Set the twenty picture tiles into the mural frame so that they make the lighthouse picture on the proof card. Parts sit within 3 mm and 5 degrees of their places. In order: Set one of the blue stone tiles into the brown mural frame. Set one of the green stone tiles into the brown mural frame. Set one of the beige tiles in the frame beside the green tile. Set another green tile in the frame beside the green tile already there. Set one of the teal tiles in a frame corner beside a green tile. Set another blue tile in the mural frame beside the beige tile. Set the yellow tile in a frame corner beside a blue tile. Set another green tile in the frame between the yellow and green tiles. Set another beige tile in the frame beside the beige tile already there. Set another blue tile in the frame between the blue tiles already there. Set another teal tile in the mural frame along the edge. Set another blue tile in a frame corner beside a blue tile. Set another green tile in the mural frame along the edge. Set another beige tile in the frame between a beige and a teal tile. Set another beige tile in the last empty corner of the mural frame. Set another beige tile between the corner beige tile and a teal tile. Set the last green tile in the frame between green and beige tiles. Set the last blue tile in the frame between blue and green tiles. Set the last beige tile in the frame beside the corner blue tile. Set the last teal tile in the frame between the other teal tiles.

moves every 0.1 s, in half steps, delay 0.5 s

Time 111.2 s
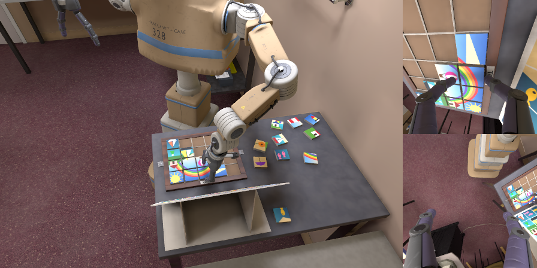C548 R399606455500600500589500455126t500426646i500574647e391541510 L504705384476596517516521404054t500535646i500465646e560613403

L518478503499496498500
L537484506499490496500
L567488509498482494500
L590488511500476492500
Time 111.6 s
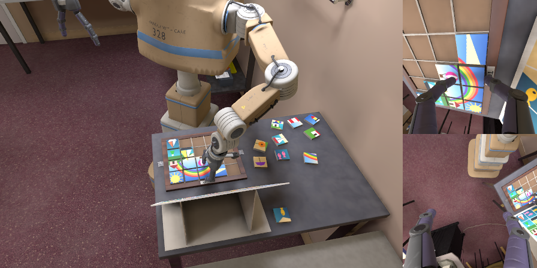C548 R399606455500600500589500455126t500426646i500574647e391541510 L505704385476596517516521404055t500536646i500464646e560613403

L608490510499470490500
L618494505499466490500
L625496501497462488500
L623496493497458488500
